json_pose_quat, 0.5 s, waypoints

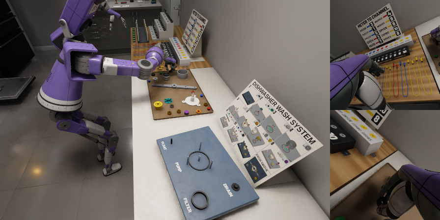R 675 -98 53, 0 0 -100, 99 -17 0, 17, tips 14 29 125, 24 60 126, 6 61 125, -10 41 58. L 419 239 333, 0 0 -100, -100 0 0, 96, tips 15 12 123, 21 -106 124, 4 -106 125, -13 -107 122. Base. Camera -31 -1120 730, 40 63 -66, 84 -54 -1
{"right": {"position": [0.675, -0.098, 0.053], "rotation": [0.001, 0.765, 0.644, 0.000], "gripper": 0.017, "thumb": [0.014, 0.029, 0.125], "index": [0.024, 0.060, 0.126], "middle": [0.006, 0.061, 0.125], "ring": [-0.010, 0.041, 0.058]}, "left": {"position": [0.419, 0.239, 0.333], "rotation": [0.001, 0.707, -0.707, 0.000], "gripper": 0.096, "thumb": [0.015, 0.012, 0.123], "index": [0.021, -0.106, 0.124], "middle": [0.004, -0.106, 0.125], "ring": [-0.013, -0.107, 0.122]}, "base": [0.000, 0.000, 0.000]}

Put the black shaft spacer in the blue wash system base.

{"right": {"position": [0.672, -0.197, 0.114], "rotation": [0.001, 0.756, 0.654, 0.001], "gripper": 0.002, "thumb": [0.016, 0.040, 0.122], "index": [0.023, 0.054, 0.124], "middle": [0.006, 0.056, 0.124], "ring": [-0.010, 0.042, 0.056]}, "left": {"position": [0.419, 0.238, 0.333]}}
